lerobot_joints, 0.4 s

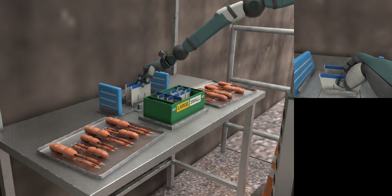R joints 89 97 34 -2 53, 116 -798 108, 49 -38 -79, -61 -79 0, 8, tips 15 31 124, 16 63 125, 6 44 74. Torso joints 916. Base. Camera 1489 -347 522, -91 -28 -32, -30 96 0
{"j1.pos": 88.5, "j2.pos": 97.4, "j3.pos": 33.9, "j4.pos": -2.5, "j5.pos": 52.6, "grip.pos": 8, "thumb_x.pos": 15.0, "thumb_y.pos": 30.8, "thumb_z.pos": 124.0, "index_x.pos": 15.6, "index_y.pos": 62.8, "index_z.pos": 125.1, "middle_x.pos": 6.1, "middle_y.pos": 43.9, "middle_z.pos": 74.3, "t1.pos": 916.4, "forward.pos": 0.0, "left.pos": 0.0, "turn_left.pos": 0.0}

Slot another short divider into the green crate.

{"j1.pos": 88.5, "j2.pos": 97.6, "j3.pos": 34.4, "j4.pos": -3.1, "j5.pos": 52.6, "grip.pos": 2, "thumb_x.pos": 15.0, "thumb_y.pos": 34.8, "thumb_z.pos": 124.0, "index_x.pos": 15.6, "index_y.pos": 58.8, "index_z.pos": 125.1, "middle_x.pos": 6.1, "middle_y.pos": 43.9, "middle_z.pos": 74.3, "t1.pos": 916.4, "forward.pos": 0.0, "left.pos": 0.0, "turn_left.pos": 0.0}
